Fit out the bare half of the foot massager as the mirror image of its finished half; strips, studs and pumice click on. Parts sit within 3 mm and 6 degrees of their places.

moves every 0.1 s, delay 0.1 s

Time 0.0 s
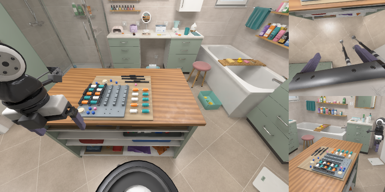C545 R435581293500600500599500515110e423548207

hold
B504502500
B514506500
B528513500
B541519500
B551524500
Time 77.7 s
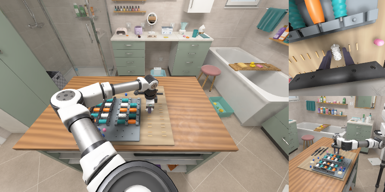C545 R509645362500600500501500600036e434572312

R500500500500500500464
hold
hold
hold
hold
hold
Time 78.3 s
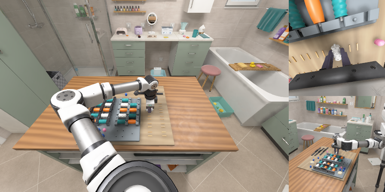C545 R509645362500600500501500600024e434572312

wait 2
R500492500
R498483501500500499500
R490471507500500497500
R481465514500500495500
R471467521500500494500
R464474525500500494500
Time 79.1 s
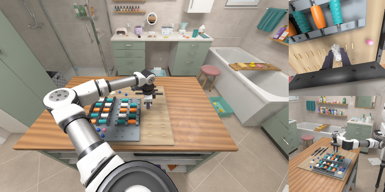C545 R504633366505600500501500600024e430568308

R463483526500500494500
R465490525500500495500
R469497522500499496500
R474502518500499497500
R483508512500500498500
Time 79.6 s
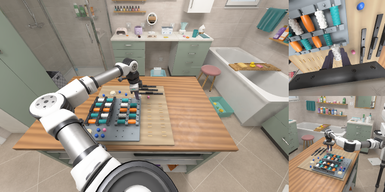C545 R487627378514599499501500600024e426570304

R491512507
R497512503501500499500
R499508501
R500504499
hold
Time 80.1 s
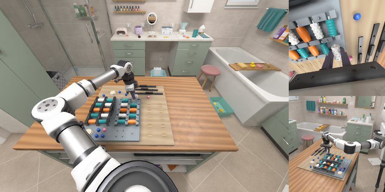C545 R483632381516599500501500600024e426573303

hold
hold
R498506500
R497512500499501500500
R496515500
R497512500500500501500
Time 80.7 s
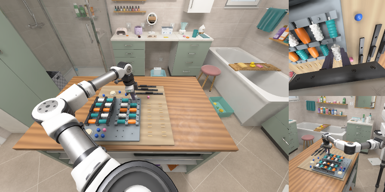C545 R482635380516599499502501600024e426575303

R499510500500500506500
R500510500500500511500
R500510500500500512500
R500509500501500510500
hold
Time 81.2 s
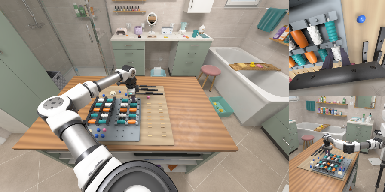C545 R482640380503600499501500600024e429573307

R500502500500500502500
hold
R500500500
hold
R500500500500500500510
R500500500500500500507
hold
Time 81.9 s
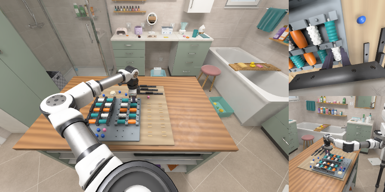C545 R482641380500600500501500600024e429572307

hold
hold
hold
hold
hold
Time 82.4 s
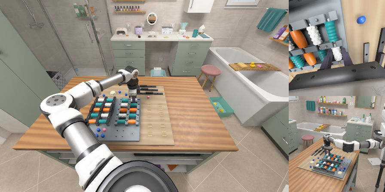C545 R482641380500600500501500600031e429572307

hold
R500492500
R501483501500500500494
R502470505
R504464511
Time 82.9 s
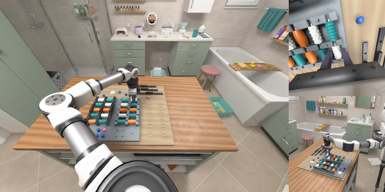C545 R482637381500600500501500600031e430569308

R509466526
R514475539
R517486549
R518495552
R518502553
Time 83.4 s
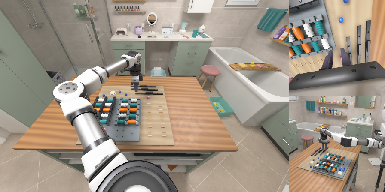C545 R488624397500600499501501600025e445566321

R518506552501499500500
R517510548
R514513543
R511515535501500500500
R509517528
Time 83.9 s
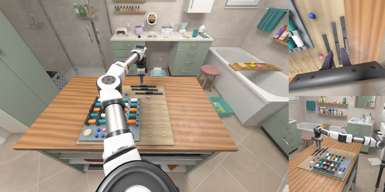C545 R496628421500600499500501600025e475572335

R506518518
R503518509
R499514504
R499509502
R500504501
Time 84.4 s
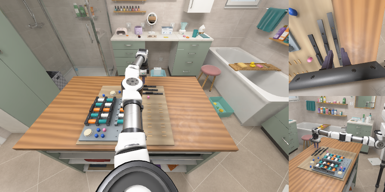C545 R498635427500600500501500600025e487577338

R500502500
hold
hold
hold
R500509500
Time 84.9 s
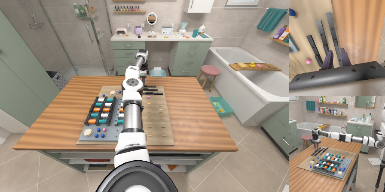C545 R498636427500600500501500600025e487577338

R499518500500501500500
R499522500
R499517500
R500509500
hold
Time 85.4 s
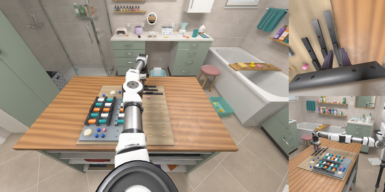C545 R498644427500600500501500600025e487581338

hold
R500500500500500500475
hold
hold
hold
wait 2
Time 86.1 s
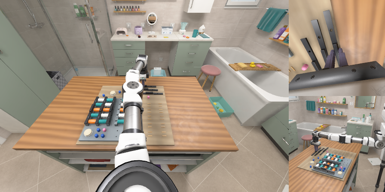C545 R498644427500600500501500600011e487581338

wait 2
R500491499500498500500
R499483497500495500500
R494475489500489500500
R488472480500483500500
R481472470500477500500
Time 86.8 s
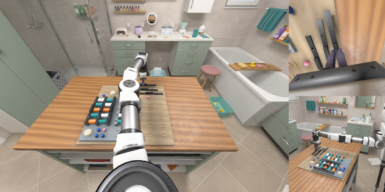C545 R496637425500600500491500600011e474575335

R478475461499473499500
R475479454499470499500
R473482451499470500500
R472485451499470500500
R472488451499470500500
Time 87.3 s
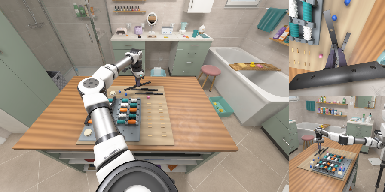C545 R485626404500600501447499585011e444566320

R472490450499469499500e456491460
R472491450499469500500e460491458
R472494450499469500500e464490456
R472496451499470500500
R473499452499471500500
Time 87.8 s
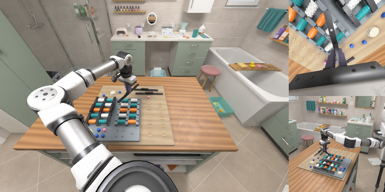C545 R471622380500600501411499546011e424561298

R475502456499473500500
R478506462499477500500
R482510469499480500500
R488514478499485500500
R494517489500491500500
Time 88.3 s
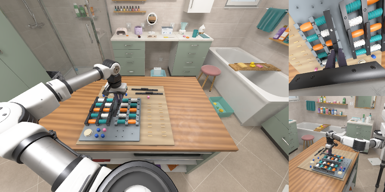C545 R460624361500600500400500506011e415559281

R498516496500496500500
R499511500
R500506500
hold
R500501500
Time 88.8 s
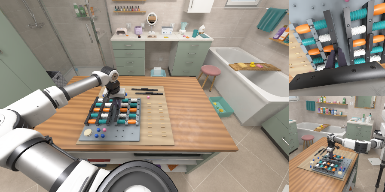C545 R459630359500600500400500501011e415561280

hold
hold
R500503500
R499506500501500500500
R499507500
R499506499
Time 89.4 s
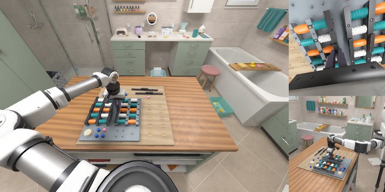C545 R459632359500600501400500501011e414561280

R499504500
R498504500
R499506500
R499509500
R500511500500500501500
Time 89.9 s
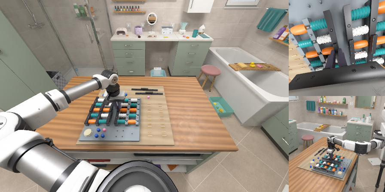C545 R458634359500600501400500501011e414563280

R500514500
R500515500
R500514500
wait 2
R500506500
R500500500
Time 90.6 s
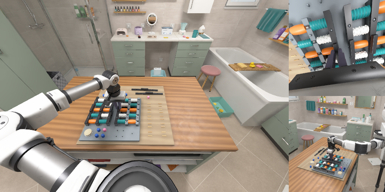C544 R458634359499600501400499501011e414563281

R500498500
hold
hold
R500500500500500500500
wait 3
R500500500500500500510
hold
hold
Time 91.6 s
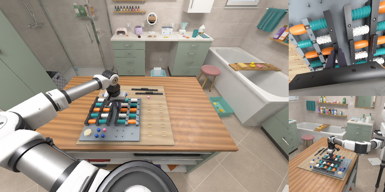C545 R459634359499600501400499501011e414562280

hold
hold
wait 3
R500491500499502500500
R502482502499505500504
R508475512500513500500
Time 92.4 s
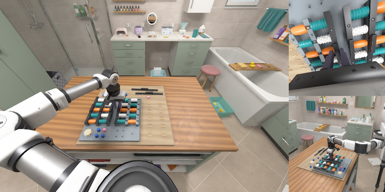C545 R459631359499600500400499504021e415561280

R517475522500521500500
R523479533500527500500
R527486538500529500500
R529492540500530499500
R530496540500530500500
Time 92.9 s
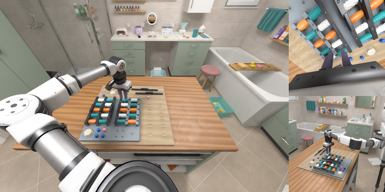C545 R470622374500600500411500547025e423560296

R530499541500530500500
R529501541501529500500
R529503541501529500500
R529504541501529500500
R530507541500530500500
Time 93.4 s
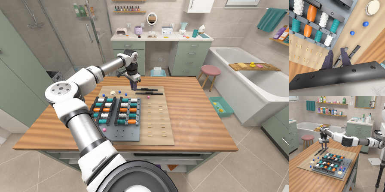C545 R485622395500600500446500584025e440564316

R528509540500530500500
R527511538501528500500
R525513535501526500500
R521515530501523500500
R516517523501520500500
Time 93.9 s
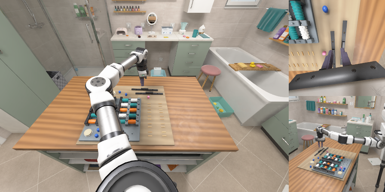C545 R498628413500600499490501599025e461570330

R509518515501514500500
R504518507501509500500
R501514503
R500509501
R500504500500500500500
